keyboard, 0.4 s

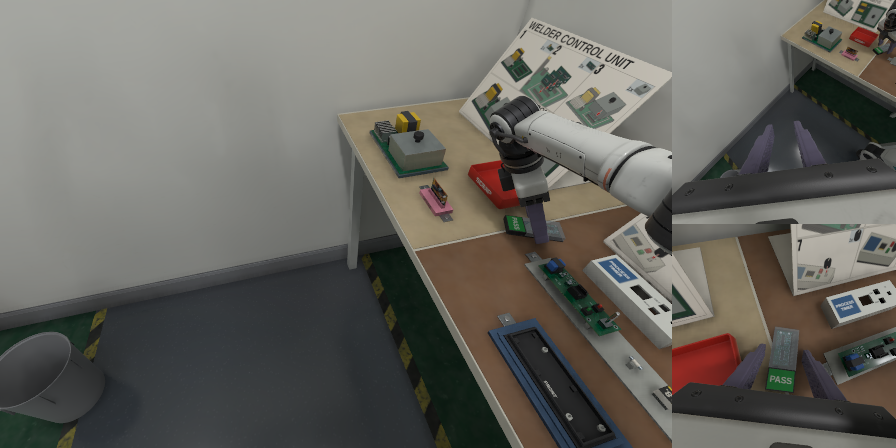R 428 490 474, 49 87 -11, -21 0 -98, 68. L -381 145 313, 25 82 51, 90 0 -44, 38. Base. Head -8 46. Camera 509, 0 72 70, 100 0 0

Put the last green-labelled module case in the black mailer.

R> x34
